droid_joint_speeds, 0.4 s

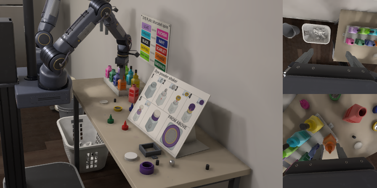R joints -19 47 2 92 -27 52 73, 485 -54 959, 0 -1 -100, -56 -83 1, 41. L joints 1 22 -10 74 -16 81 -9, 494 359 1153, 0 0 -100, 0 -100 0, 110. Torso joints 583. Base. Camera -199 -1847 1582, 39 85 -36, 92 -39 6

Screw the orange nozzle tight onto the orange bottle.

[0.34, 0.03, 0.49, 0.02, -0.42, 0.12, -1.68, 0.62, 0.00, 0.00, 0.00, 0.01, 0.00, -0.01, 0.00, 0.00, 0.003, 0.000, 0.000, 0.000]
